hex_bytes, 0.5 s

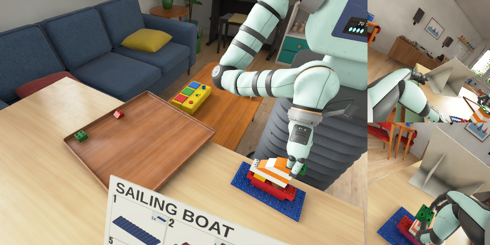R 268 412 267, 20 98 -3, -56 9 -82, 17, tips 15 19 90, 14 59 92, 5 38 53. L 563 397 113, -89 16 43, 43 -4 90, 81, tips 13 10 103, 18 -89 104, 3 -89 105. Base. Camera 549, 0 70 71, 100 0 0

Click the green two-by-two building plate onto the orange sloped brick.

7F68037F2800800800CB68057CD8047F686A81F8008008008017FC802800800800000800800800800800800800800800800800800
